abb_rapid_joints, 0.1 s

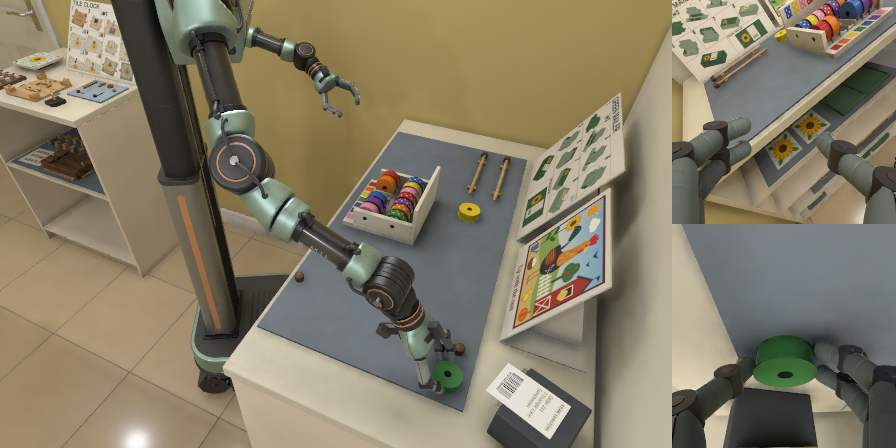R joints 9 46 47 54 -39 -98, 478 -686 28, 46 -22 -86, 44 90 1, 50, tips 0 -33 145, 12 34 146, -12 34 146. L joints -33 39 108 101 -36 -21, 385 238 121, 57 -67 -47, -81 -40 -43, 56, tips 0 37 146, 12 -36 147, -12 -36 147. Torso joints 907. Base. Camera 246 -1112 782, 6 75 -66, 100 -8 0
T_ROB_R: MoveAbsJ [8.8,45.6,47.5,53.6,-38.7,-97.6], vmax, fine, tool0;
T_ROB_R: g_MoveTo 50.0;
T_ROB_R: Set_thumb [0.0,-33.0,145.1];
T_ROB_R: Set_index [11.5,34.0,146.1];
T_ROB_R: Set_middle [-11.5,34.4,146.5];
T_ROB_L: MoveAbsJ [-32.8,39.4,108.5,100.9,-35.7,-20.7], vmax, fine, tool0;
T_ROB_L: g_MoveTo 55.8;
T_ROB_L: Set_thumb [0.0,36.6,145.6];
T_ROB_L: Set_index [11.5,-36.2,146.7];
T_ROB_L: Set_middle [-11.5,-36.4,147.0];
Set_torso [907.1];
Set_base [0.0,0.0,0.0];

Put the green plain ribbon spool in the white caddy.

T_ROB_R: MoveAbsJ [6.7,47.4,51.8,53.1,-41.1,-93.3], vmax, fine, tool0;
T_ROB_R: g_MoveTo 33.2;
T_ROB_R: Set_thumb [0.0,-23.8,143.6];
T_ROB_R: Set_index [11.5,27.0,145.3];
T_ROB_R: Set_middle [-11.5,24.2,144.7];
T_ROB_L: MoveAbsJ [-32.8,39.5,108.5,100.9,-35.6,-20.7], vmax, fine, tool0;
T_ROB_L: g_MoveTo 55.3;
T_ROB_L: Set_thumb [0.0,36.5,145.6];
T_ROB_L: Set_index [11.5,-36.1,146.8];
T_ROB_L: Set_middle [-11.5,-36.0,147.0];
